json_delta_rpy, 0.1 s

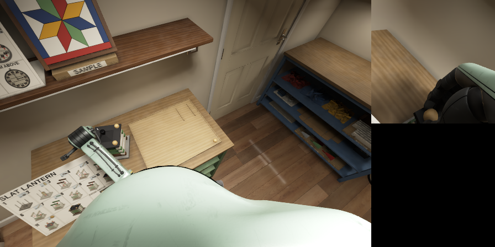R 594 325 187, 0 0 -100, 92 40 0, 15, tips 19 40 148, 31 73 150, 8 74 149, -13 51 68. Base. Camera 97 -22 936, 52 -18 -83, -33 -95 0

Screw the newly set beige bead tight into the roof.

{"arm": {"rotation": {"roll": -0.1, "pitch": -0.2, "yaw": -7.4}, "grip": 0.00}}
